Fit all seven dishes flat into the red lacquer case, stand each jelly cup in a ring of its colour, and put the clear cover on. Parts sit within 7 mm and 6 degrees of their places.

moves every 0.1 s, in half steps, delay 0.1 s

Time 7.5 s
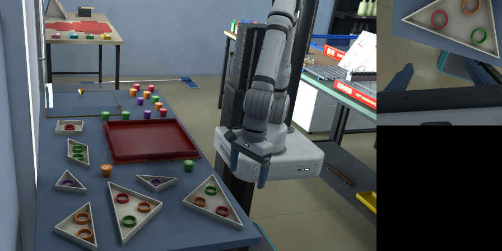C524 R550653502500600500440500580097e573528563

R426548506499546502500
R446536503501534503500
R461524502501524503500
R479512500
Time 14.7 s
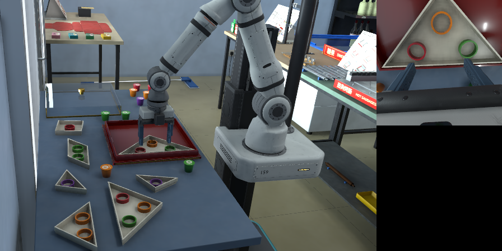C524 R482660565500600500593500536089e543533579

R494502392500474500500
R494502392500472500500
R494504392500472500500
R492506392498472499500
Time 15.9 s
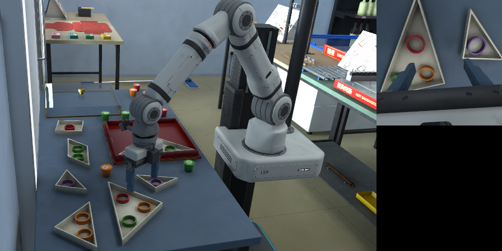C524 R478662500500600500559500581089e534547547

R495508420499480502500
R498506440497484501500
R499504459498488499500
R497500480
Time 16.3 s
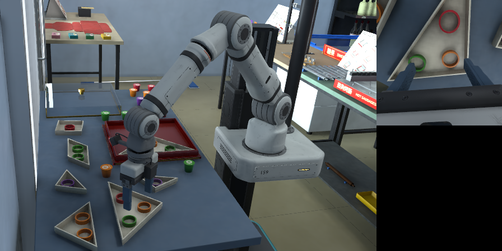C524 R477664483500600501547500588089e532554538

R498500492
R500500500
hold
hold
R499504502500500500474
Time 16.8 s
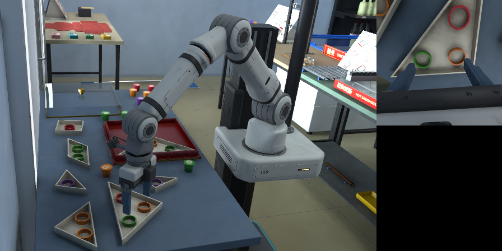C524 R477664481500600500544500590089e531555536

R501510503
R501516503
R501520503
R499528502
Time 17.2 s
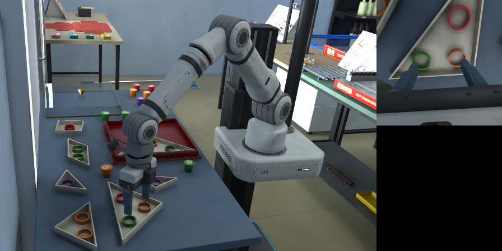C524 R477666481500600500544500590073e531556536

R500534500
R500530500
R500522500
R500510500
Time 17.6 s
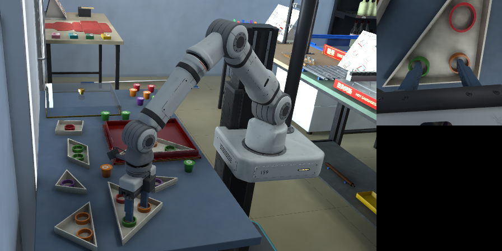C524 R477672481500600500544500590063e529559534

hold
hold
hold
R500500500500500500476
hold
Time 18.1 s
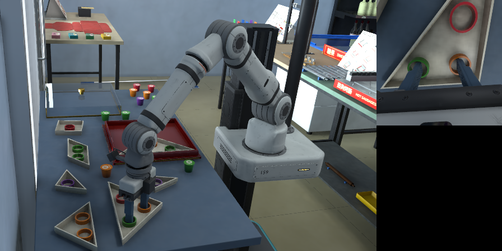C524 R477673481500600500544500590063e529559534

hold
hold
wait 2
R500494500
R500484500
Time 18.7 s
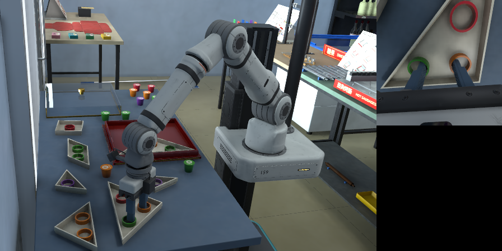C524 R477673481500600500544500590049e529559534

R500472504
R498460512
R496446525
R492434536
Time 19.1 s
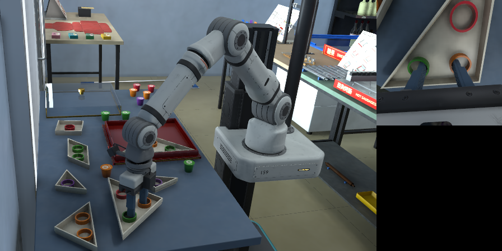C524 R477669482500600500544500590049e530557536

R488440557
R485462580
R482484599
R480496605
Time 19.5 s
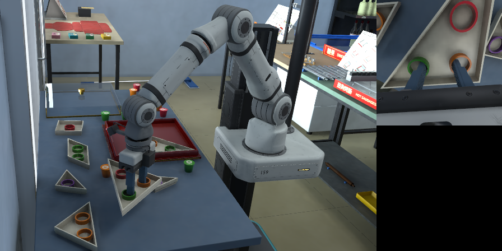C524 R474658493500600500544500590049e533549544

R480500607
R480502607
R481500608
R481500608
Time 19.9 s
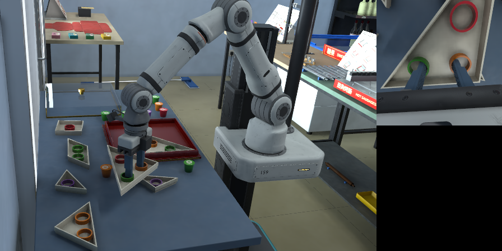C524 R470658514500600500544500590049e533544555

R480500607
R480504607
R480504607
R480504607
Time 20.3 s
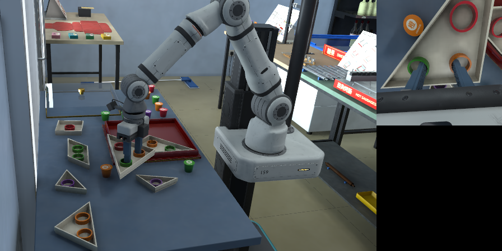C524 R466659536500600500544500590049e532541565

R480504607
R480504607
R480504605
R480506605
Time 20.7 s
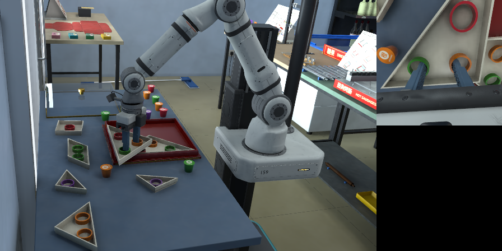C524 R462660558500600500544500590049e530540575

R482506599
R483506588
R486504569
R490504549
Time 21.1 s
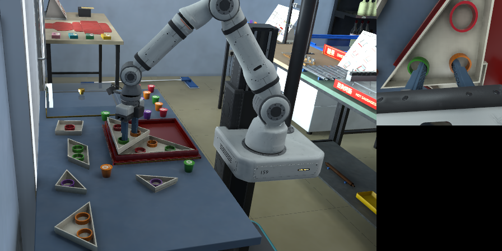C524 R458661578500600500544500590049e527541583

R494502528
R498500512
hold
hold
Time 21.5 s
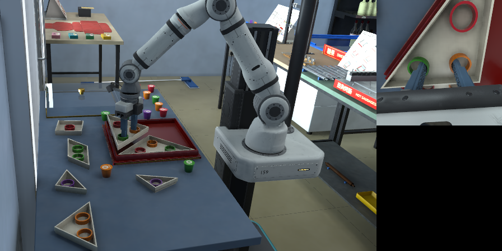C524 R457662585500600500544500590049e526542586

R500498500499500502500
hold
hold
R500506500
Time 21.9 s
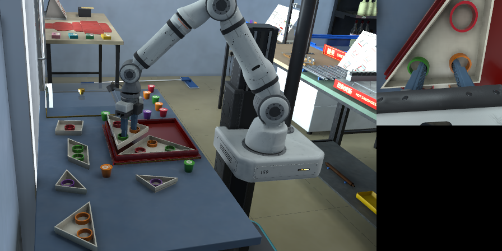C524 R457662585499600500544500590049e526542587

R502516501
R502524501
R500526500
R500526500
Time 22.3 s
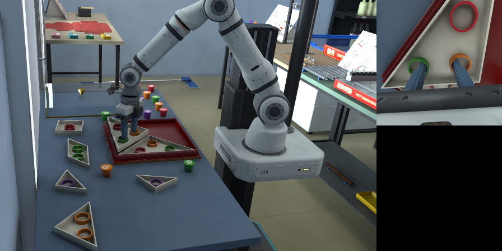C524 R457665585499600500544500590049e525543587

R500524500
R502516501
R501512498
hold
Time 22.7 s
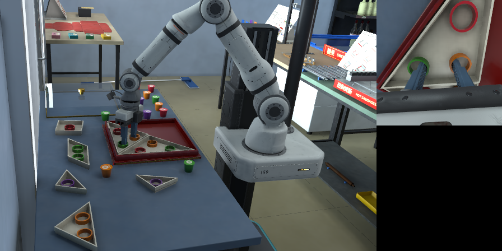C524 R457670585499600500544500590049e522545587

hold
R500500500
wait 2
R500500500500500500510
R500500500500500500507
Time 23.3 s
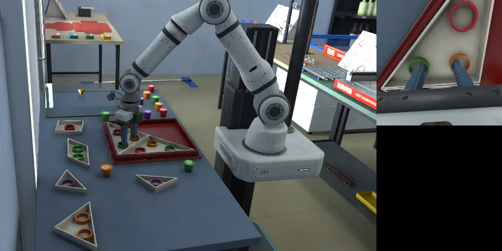C524 R457670585500600501544500590049e521545586

hold
R500500500
R500490500
R500474500
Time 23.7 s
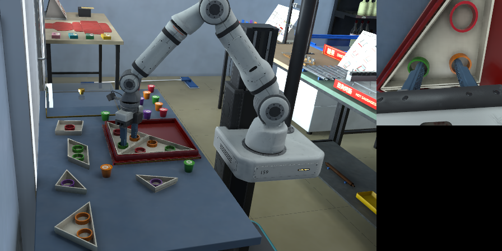C524 R457670585500600501544500590056e521545586

R493456496500498500500
R482448488500490500500
R460458477500480500500
R444478466498470499500
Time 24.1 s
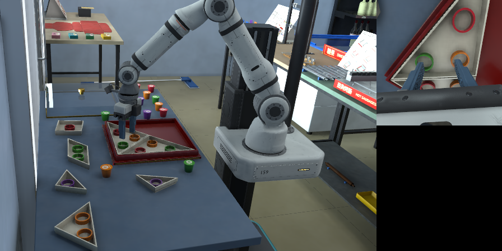C524 R454662584499600500540500591056e525543586

R429496458498466499500
R425502453500464500500
R427504454500462500500
R427506454500462500500
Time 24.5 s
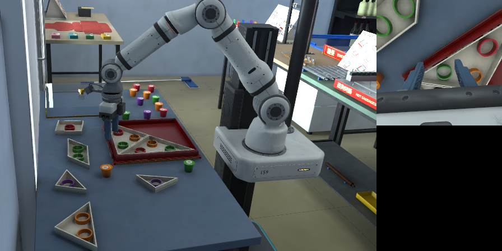C524 R441660575500600500518500598056e518548583

R426508456499462502500
R427510454499462502500
R431510459499464502500
R440510464500470500500
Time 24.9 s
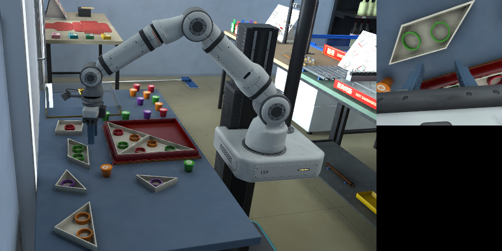C524 R426662566500600500491500600056e508558578

R452508470500476500500
R466506479499482502500
R479504489499490502500
hold
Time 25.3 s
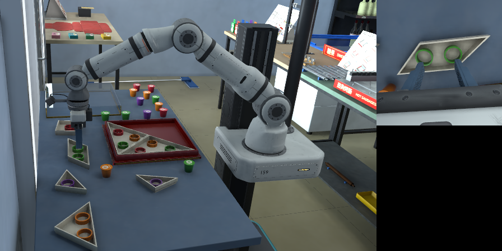C524 R417663561500600500475500597056e501567575

hold
hold
hold
hold
R498514499500498500495
